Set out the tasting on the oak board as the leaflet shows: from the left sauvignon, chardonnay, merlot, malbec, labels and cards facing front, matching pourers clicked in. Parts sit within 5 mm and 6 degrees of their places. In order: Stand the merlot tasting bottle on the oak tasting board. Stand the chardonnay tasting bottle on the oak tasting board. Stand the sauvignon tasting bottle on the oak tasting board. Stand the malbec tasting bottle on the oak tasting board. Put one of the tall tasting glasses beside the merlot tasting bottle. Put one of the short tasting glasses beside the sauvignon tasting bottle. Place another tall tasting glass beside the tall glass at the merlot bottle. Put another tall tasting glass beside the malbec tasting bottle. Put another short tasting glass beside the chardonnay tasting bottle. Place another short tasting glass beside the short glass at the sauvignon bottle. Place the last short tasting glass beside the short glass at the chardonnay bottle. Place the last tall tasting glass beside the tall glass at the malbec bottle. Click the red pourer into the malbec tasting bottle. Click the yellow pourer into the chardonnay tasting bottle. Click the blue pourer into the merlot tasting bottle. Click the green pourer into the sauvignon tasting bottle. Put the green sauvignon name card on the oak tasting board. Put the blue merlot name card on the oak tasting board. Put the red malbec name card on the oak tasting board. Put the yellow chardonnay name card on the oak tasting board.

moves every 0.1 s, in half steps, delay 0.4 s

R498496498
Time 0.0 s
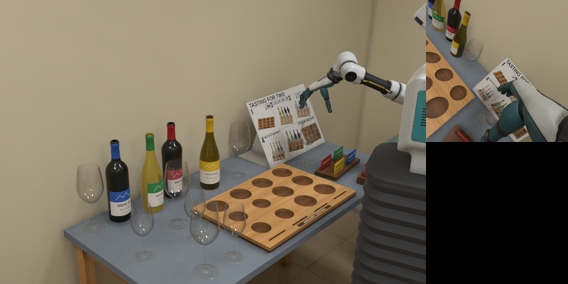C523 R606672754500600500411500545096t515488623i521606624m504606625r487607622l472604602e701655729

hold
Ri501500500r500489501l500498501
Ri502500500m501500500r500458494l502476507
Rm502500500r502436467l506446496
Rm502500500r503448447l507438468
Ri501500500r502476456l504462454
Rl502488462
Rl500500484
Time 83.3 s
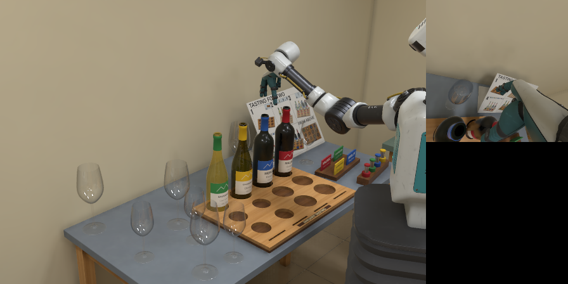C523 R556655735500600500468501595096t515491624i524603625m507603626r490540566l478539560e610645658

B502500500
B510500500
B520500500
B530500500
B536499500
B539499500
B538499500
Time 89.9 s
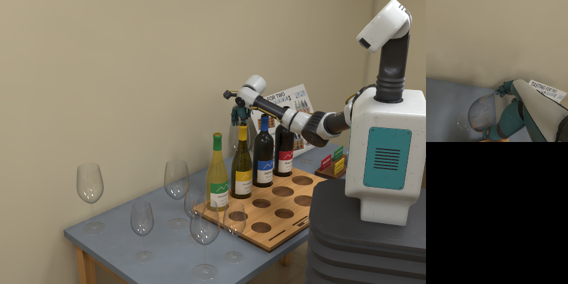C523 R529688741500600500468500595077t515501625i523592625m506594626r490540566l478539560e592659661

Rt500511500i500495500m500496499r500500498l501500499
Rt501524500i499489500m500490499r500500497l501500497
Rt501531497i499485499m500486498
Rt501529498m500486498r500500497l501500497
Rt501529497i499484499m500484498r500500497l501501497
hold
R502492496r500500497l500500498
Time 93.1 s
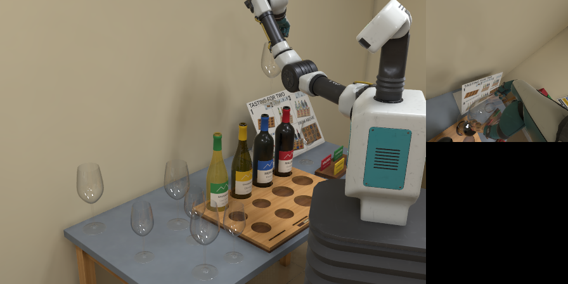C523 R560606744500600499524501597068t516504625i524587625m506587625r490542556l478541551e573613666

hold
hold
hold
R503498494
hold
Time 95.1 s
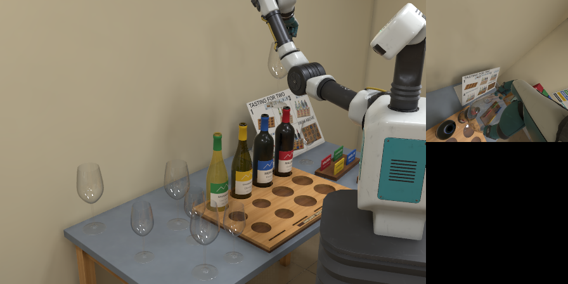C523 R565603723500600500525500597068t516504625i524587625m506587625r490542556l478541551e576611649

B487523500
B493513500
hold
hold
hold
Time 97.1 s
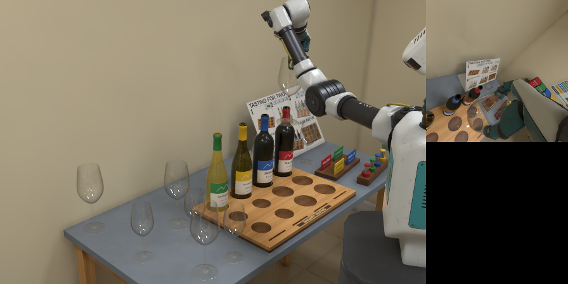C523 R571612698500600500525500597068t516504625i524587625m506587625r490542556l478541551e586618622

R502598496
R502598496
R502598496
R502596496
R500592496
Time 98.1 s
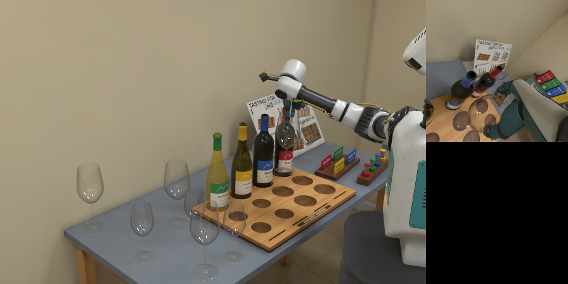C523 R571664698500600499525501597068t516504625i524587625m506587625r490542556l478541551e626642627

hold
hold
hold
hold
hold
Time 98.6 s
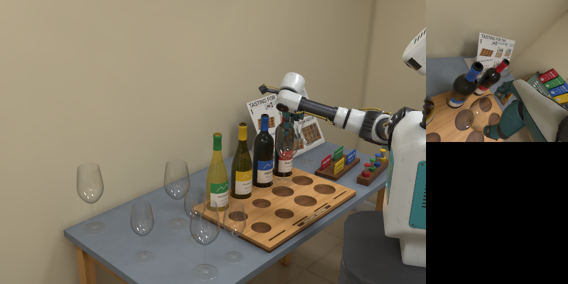C523 R571673698500600499525501597068t516504625i524587625m506587625r490542556l478541551e629644626

R500500498
R500508498
R500522498
R502530498
R502532496
R502528496
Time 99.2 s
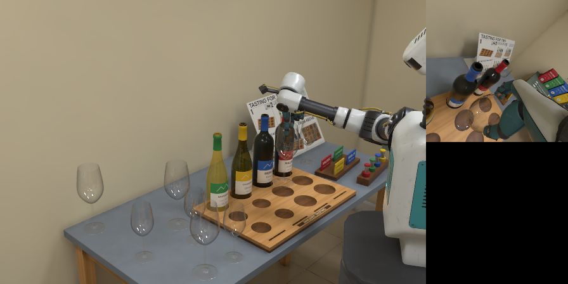C523 R571673698500600499525501597068t516504625i524587625m506587625r490542556l478541551e629644626

R500522496
R500520496
R500516496
R502510498
R500504498
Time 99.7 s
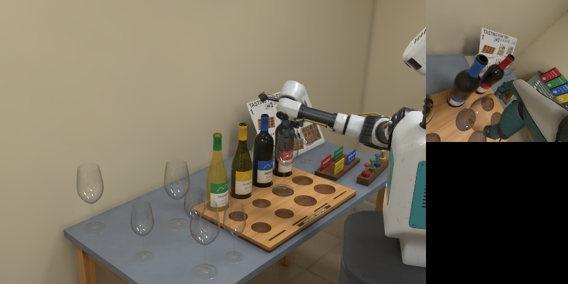C523 R571681698500600499525501597068t516504625i524587625m506587625r490542556l478541551e629648625

R500498496
hold
hold
hold
Rt500515500i499492500m500492499
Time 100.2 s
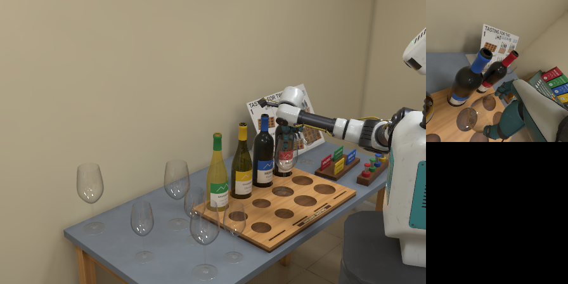C523 R571685698500600499525501597068t516504625i524587625m506587625r490542556l478541551e629650624

Rt499500500i500499500m500499500
Rt500498500i500502500m500502500
Rt500497500i500505500m500504500
Rt500491500i500513500m500513500r500499502l500499501
Rt500490500r501497503l501497503
Rt500495500i500506500m500508500r500499506l501498505
Rm500501500r500499504
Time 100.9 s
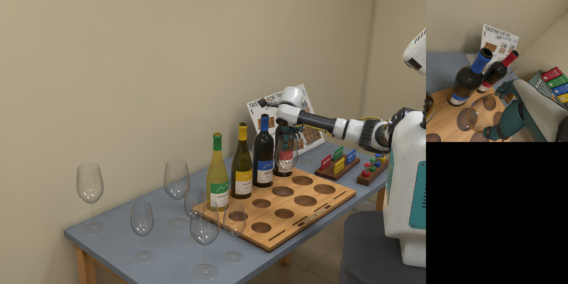C523 R571685698500600499525501597072t516501625i524589625m507589625r490542556l478541551e629650624

R500492498r500500503l500500502
R500482498r500500502l500501503
R500462496r500500502l500500504
R500436496r500500502l500500503
R490416495500498500500r500500502
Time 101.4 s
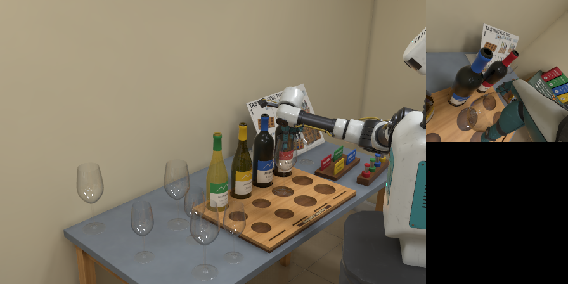C523 R571685698500600499525501597092t515493625i524600625m507600625r490540562l479539556e629650624

R471408491500494500500r500500502
R449412489500490500500
R425426484500486500500
R408442480500482498500
R396458477502480498500
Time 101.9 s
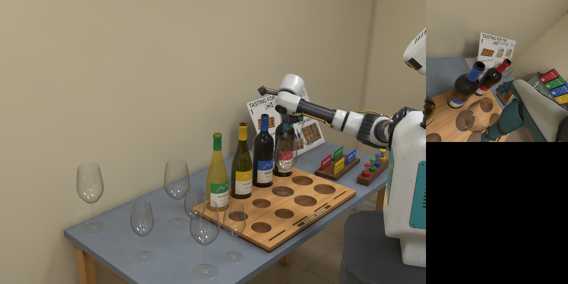C523 R570672698500600499524501597091t515494625i524600625m507600625r490540565l478539559e628646626

R392468477502478500500
R392476477502478500500
R398482477502480500500
R410488478502482500500
R429492483502486500500
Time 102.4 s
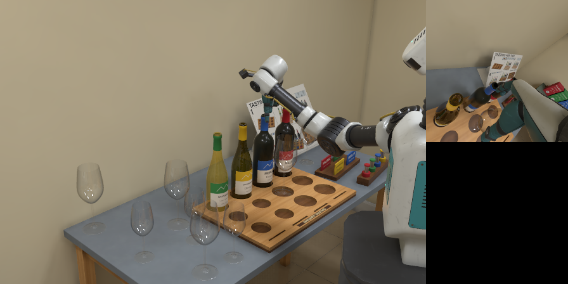C523 R548657694500600499510501599091t515494625i524600625m507600625r490540566l478539559e597648619

R453494487502490500500
R475496491502494500500
R490496495
hold
R502496496500500502500
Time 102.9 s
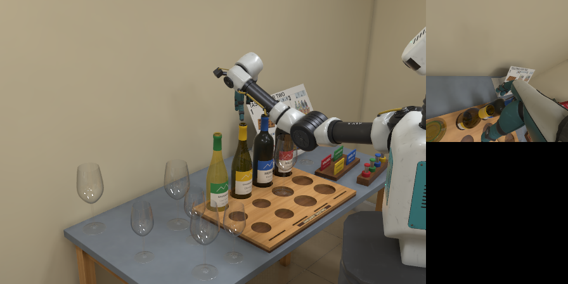C523 R525654690500600500495500600091t515494625i524600625m507600625r490540566l478539559e575640610

R502496496
hold
hold
hold
R504496498
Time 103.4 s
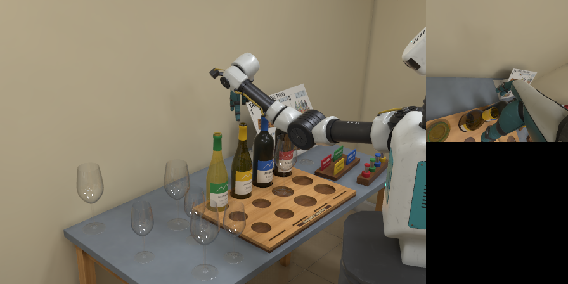C523 R523654690500600500493500600091t515494625i524600625m507600625r490540566l478539559e572638608

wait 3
B500501503
B500504512
B499508526
R501494492 B498512540
B497515552
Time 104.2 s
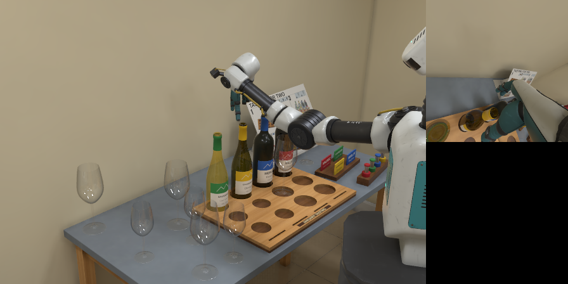C523 R523654690500600500493500600091t515494625i524600625m507600625r490540566l478539559e573638609

B497518562
B497520568
B496522572
B496522572
B496520569
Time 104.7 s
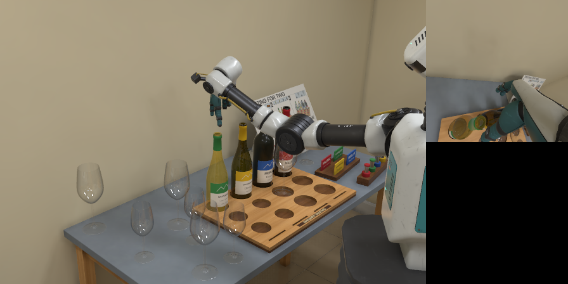C523 R501654673500600500481500598091t515494625i524600625m507600625r490540566l478539559e560638598

B497518563
B498515552
B498512541
B498508527
B499504513
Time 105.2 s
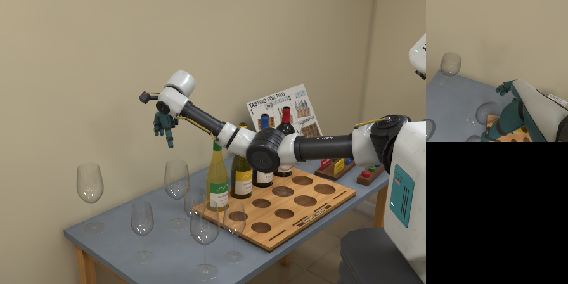C523 R461654624500600500456500590091t515494625i524600625m507600625r490540566l478539559e538638568

hold
hold
hold
hold
hold
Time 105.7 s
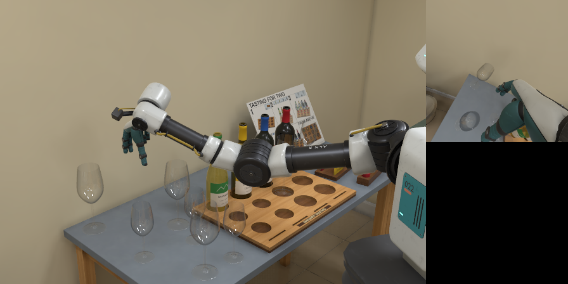C523 R446654597500600500444500583091t515494625i524600625m507600625r490540566l478539559e530638551

hold
hold
hold
R508506499t500502500i500497500m500497500
R510518499t500503500i500495500m500495500
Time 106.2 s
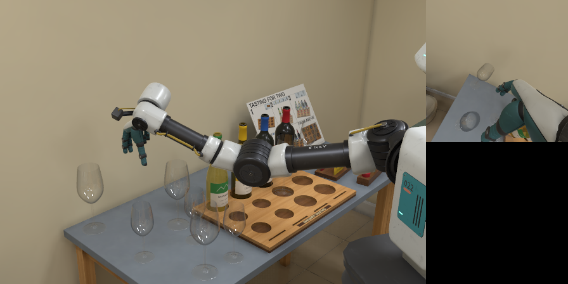C523 R446654597500600500444500583091t515494625i524600625m507600625r490540566l478539559e529638551

R512542499
R510564499t499503500
R508590499t499503500i500498500m500498500l501500500
R506602499t500513501i499494501m500494500r500500498l501500498
R506598499t500502500i500498500m500498500r500500501l501500500
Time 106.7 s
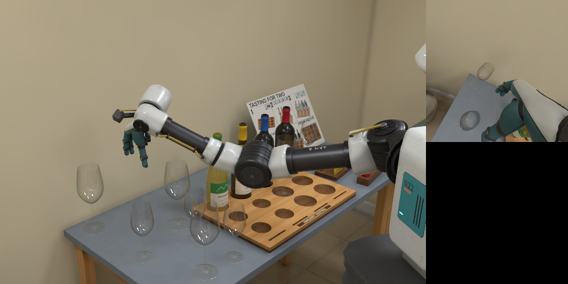C523 R447656597500600500444500583086t516496625i524597626m507597625r490540566l478539559e530640552

R504582498t500498499i500502500m500502500r500500501
R504556498
R504532496
R504512498
hold
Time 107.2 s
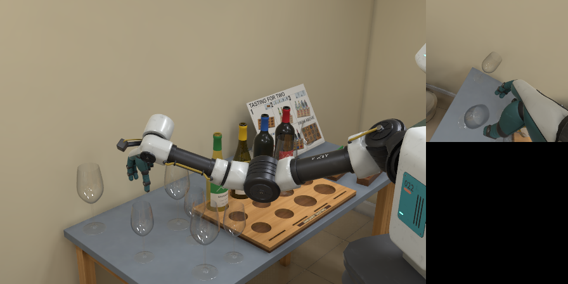C523 R448679597500600500444500583071t515505626i523591626m506591625r490540565l479539558e537652554

hold
hold
hold
hold
hold
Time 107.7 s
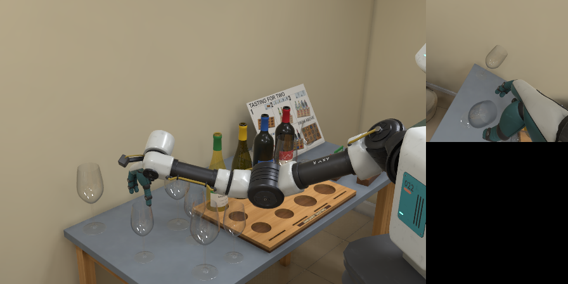C523 R448688597500600500444500583081t515499624i524595626m507595625r490540566l479539559e538656554

R502494496
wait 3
R502504498
R502514498
R502530498
R502540500
R502540498
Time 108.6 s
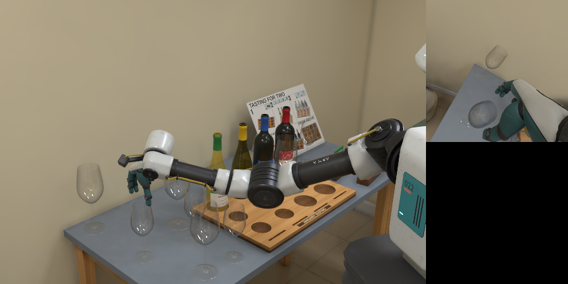C523 R448688597500600500444500583081t515499624i524595626m507595625r490540566l479539559e538656553

R502530498
R504520496
R504512498
R502504498
hold
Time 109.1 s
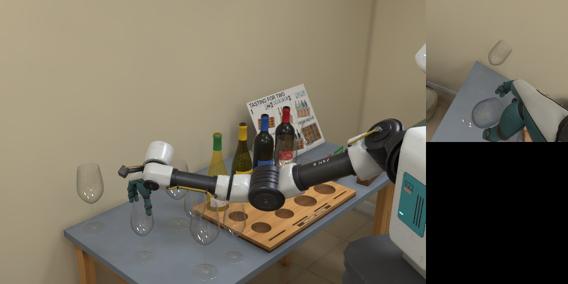C523 R447697597500600500444500583081t515499624i524595626m507595625r490540566l479539559e539657552

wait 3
Rt500506500i500496500m500495500
hold
Rt500506500m500495500
Rt500505500i500496500m500495500
Rt500505500m500495500
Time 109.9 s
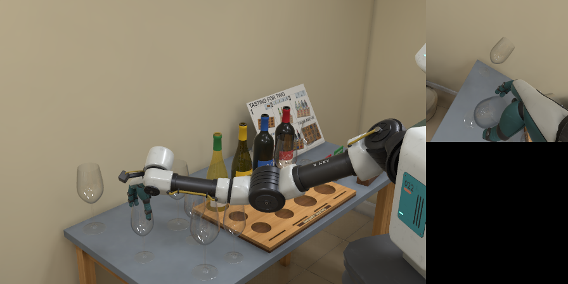C523 R447700597500600500444500583081t515499624i524595626m507595625r490540566l479539559e539658552

Rt500505500i500496500m500495500
Rt500505500i500496500m500495500
Rt500505500m500495500
Rt500499500i500496500m500495500
R504496498t500499500i500496500m500500499
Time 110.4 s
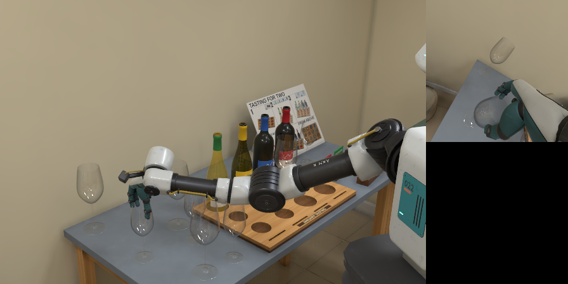C523 R447700597500600500444500583066t515507624i524589626m506587625r490540566l479539559e539658552

Ri500496500
Ri500495500m500501500
Ri500500499
Rt501512500i500496500m500495500r500500499l500500499
Rt501523497i499491499m500490498r500500497l500500498
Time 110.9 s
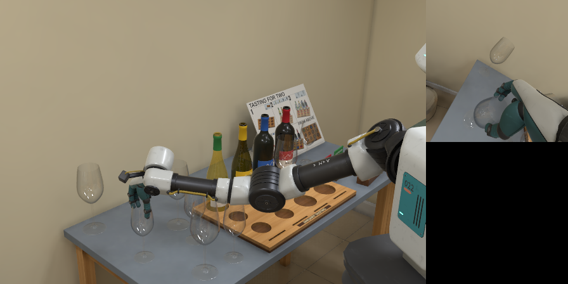C523 R447700597500600500444500583059t515509624i524583626m506583625r490540566l479539559e539658552

Rt502530495i499486499m499486497l500500497
Ri499485498r500500497
Rt502529494i498483497m500484496r500500497l501501497
R504492498r500500497
R506486499r500500497l501501498
R508476499t502530494i499484498m500485497r500500497l500500498
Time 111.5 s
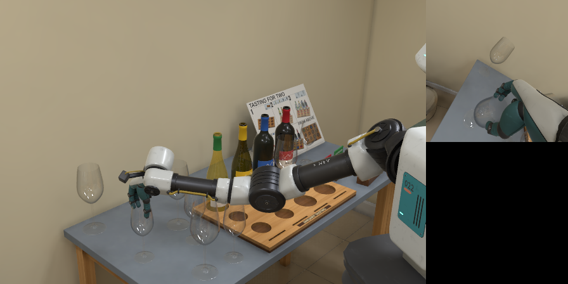C523 R447700597500600500444500583054t515513624i524582626m506582625r490540563l479539557e539658552

R510466499500498500500
R516452498500496500500r500501498l500500498
R522434500500494500500
R530418501500494500500
R538406502500492500500r499501499l500501499
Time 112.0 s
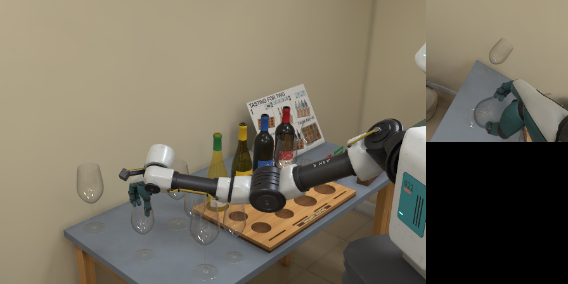C523 R448697597500600500444500583054t515512624i524581625m506581625r490540559l479540553e539658552

R542398502500490500500
R544398505500490500500
R544398503500490500500t503530494r500501499l500501499
R544400503500490500500
R544400503500490500500
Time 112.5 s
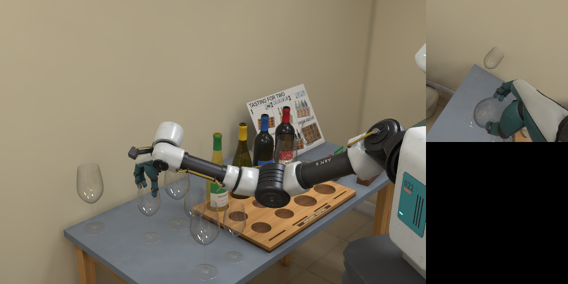C523 R454679598500600500439500580054t515512624i524581625m507581625r490541557l479541552e544659560

R544402505498490500500
R540412502498490500500
R534424502500492498500
R526444501500494498500
R518460500500496500500
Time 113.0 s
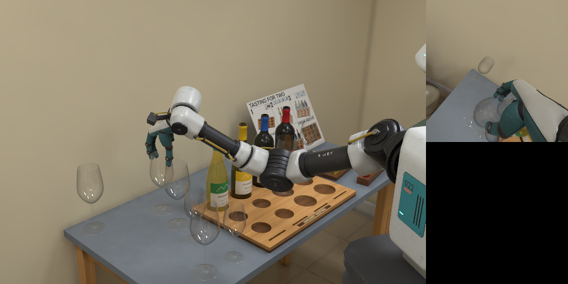C523 R465655599499600501433499574054t515512625i524581625m507581625r490542556l478542551e548654572

R510476499
hold
hold
hold
hold
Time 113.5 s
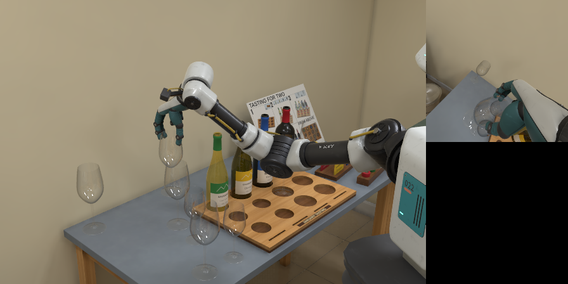C523 R471641599500600500429500570054t515512625i524581625m507581625r490542556l478542551e549646578

B500500499
B495497492
B488491478
B480486464
B474483454
B470480448
B469480446
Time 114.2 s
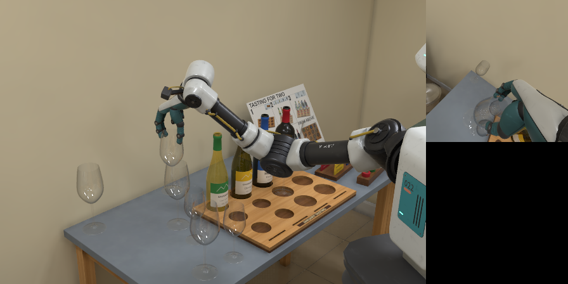C523 R472641601500600500429500571054t515512625i524581625m507581625r490542556l478542551e551646579

B472482452
B479486462
B487491476
B495496490
hold
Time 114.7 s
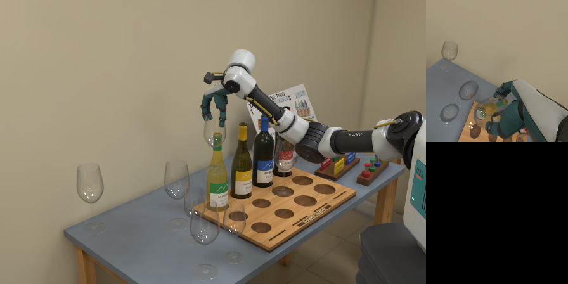C523 R508641639500600500442500582054t515512625i524581625m507581625r490542556l478542551e581646603

R494498497
hold
R508496503500500500500
hold
hold
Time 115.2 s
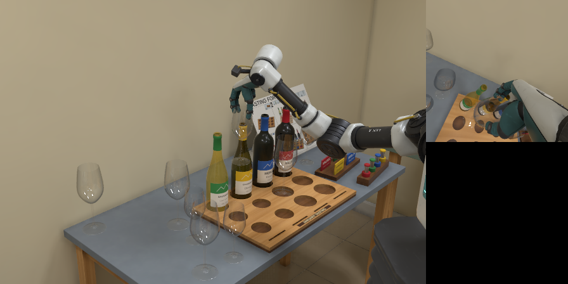C523 R525640651499600500449500586054t515512625i524581625m507581625r490542556l478542551e594646610

R500494496
hold
hold
hold
R502502498
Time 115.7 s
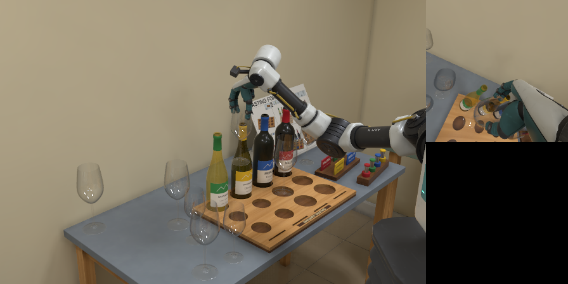C523 R525641652500600500449500586054t515512625i524581625m507581625r490542556l478542551e595646611

R502512496
R500528496
R500544496
R500564496
R502578496
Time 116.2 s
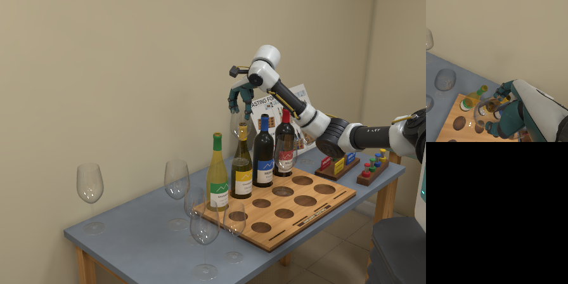C523 R525641652500600500449500586054t515512625i524581625m507581625r490542556l478542551e594646611

R502588496
R502592496
R500592496
R500586498
R500572498
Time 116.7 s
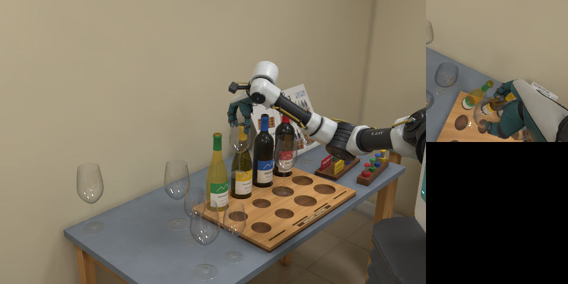C523 R524655651500600500449500586054t515512625i524581625m507581625r490542556l478542551e603650614

R502556498
R502538496
R502522496
hold
hold
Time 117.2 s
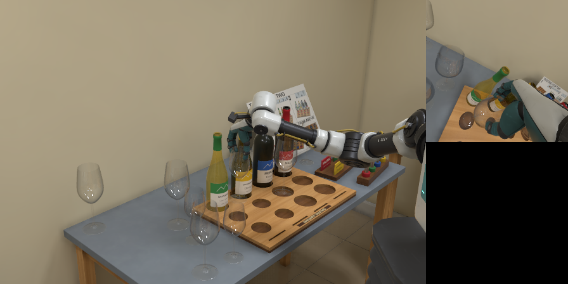C523 R524678651500600500449500586054t515512625i524581625m507581625r490542556l478542551e612657613

R500496498
hold
hold
hold
R502500498
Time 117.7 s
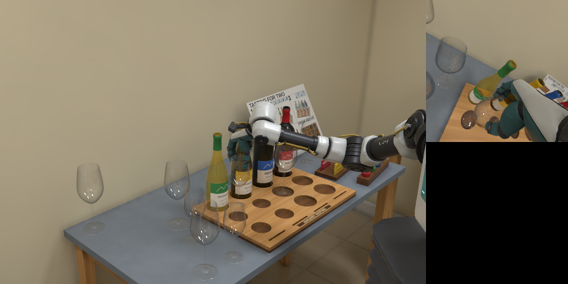C523 R524684651500600500449500586054t515512625i524581625m507581625r490542556l478542551e613660612

R502508498
R504522500
R504530500
R502532498
R500528498
